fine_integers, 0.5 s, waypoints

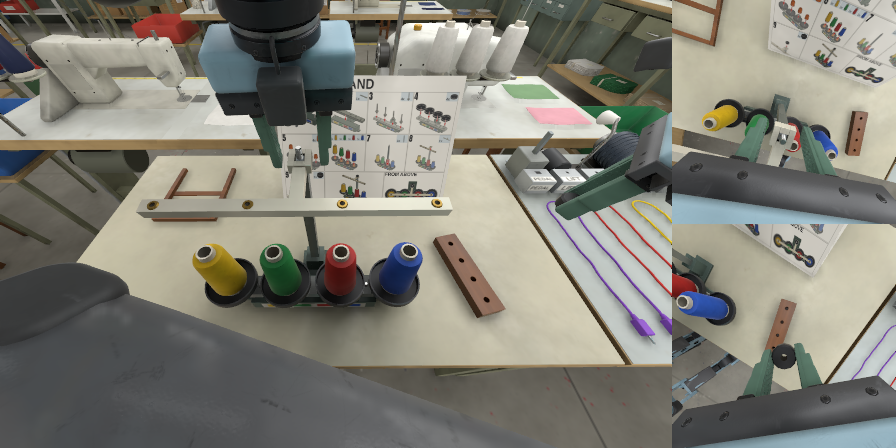R 493 -221 1003, 12 23 -97, 88 -47 0, 29. L 420 131 1052, 17 6 -98, 36 -93 1, 46. Base. Head 17 53. Camera 210 22 1220, 57 17 -80, 29 -96 0
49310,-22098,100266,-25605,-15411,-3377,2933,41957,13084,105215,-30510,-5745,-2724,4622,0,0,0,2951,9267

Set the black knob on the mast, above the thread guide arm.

48336,-17709,101891,-25522,-15510,-3372,1423,41517,14874,108915,-30489,-5521,-2914,4611,-3,-6,0,2949,9267
